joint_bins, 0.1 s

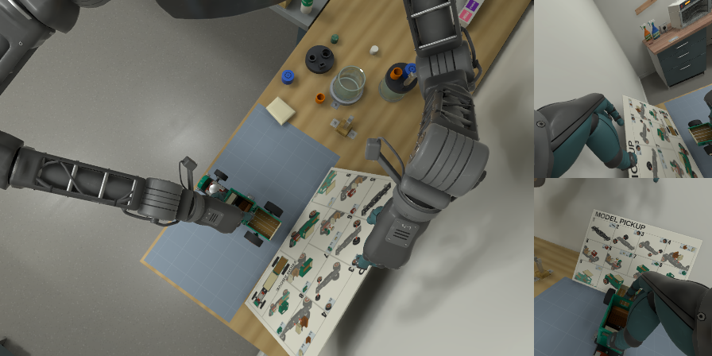R joints 68 65 -106 119 64 -23 27, 390 -142 160, -21 26 -94, 77 64 0, 43, tips 16 8 125, 16 87 125, 6 45 63, -10 43 56. L joints 44 17 -30 111 39 -99 12, 538 67 406, 0 0 -100, -82 57 0, 35, tips 15 -12 124, 15 -81 125, 7 -44 74, -10 -40 66. Torso joints 580. Base. Camera 492 -100 1040, -16 5 -99, 28 96 1

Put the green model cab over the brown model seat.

128 128 128 128 129 128 128 76 127 119 130 127 137 130 128 128 128 128 128 128 128 128 128 128 128 128 128 94 128 128 128 128 128 128 128 128 128 128 128 128 128 128 128 128
